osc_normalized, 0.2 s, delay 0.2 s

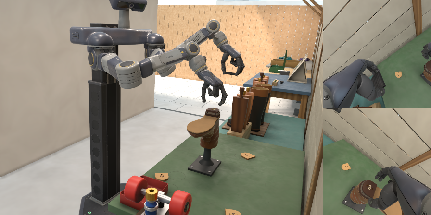R 587 -32 300, 1 0 -100, 99 12 1, 60, tips 15 10 125, 24 84 125, 6 84 125, -10 40 66, -21 39 60. L 579 169 404, 1 0 -100, -99 -12 -1, 44, tips 15 -18 124, 23 -77 125, 7 -77 125, -10 -43 56, -22 -42 51. Base. Camera 1061 -1119 599, -54 79 -28, 82 57 4

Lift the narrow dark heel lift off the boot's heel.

[0.002, 0.002, -0.005, 0.000, 0.000, 0.000, -0.24, 0.000, 0.000, 0.000, 0.000, 0.000, 0.000, 0.000, 0.000, 0.000, 0.000, 0.000, 0.000, 0.000, 0.000, 0.000, 0.000, -0.002, 0.000, 0.000, 0.000, 0.000, 0.38, 0.000, 0.000, 0.000, 0.000, 0.000, 0.000, 0.000, 0.000, 0.000, 0.000, 0.000, 0.000, 0.000, 0.000, 0.000, 0.000, 0.000, 0.000]
